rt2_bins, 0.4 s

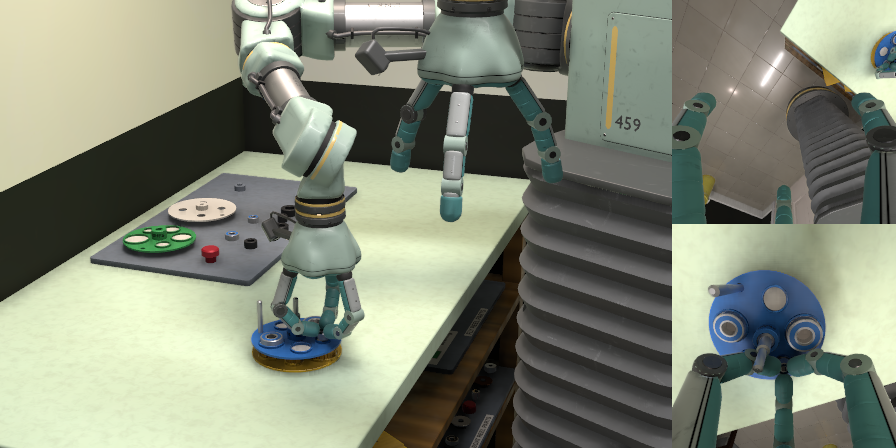R 422 -254 831, 0 0 -100, -87 48 1, 8, tips 0 -12 132, 10 6 132, -11 6 132. L 518 44 1122, 0 0 -100, 0 -100 0, 142, tips 0 82 147, 71 -41 147, -71 -41 147. Base. Camera 1269 656 1430, -65 -68 -34, -72 69 -1

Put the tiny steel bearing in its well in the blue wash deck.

0 128 128 130 127 127 128 228 128 124 130 133 131 130 123 130 130 128 128 128 128 128 128 0 128 128 128 128 128 128 128 128 128 128 128 128
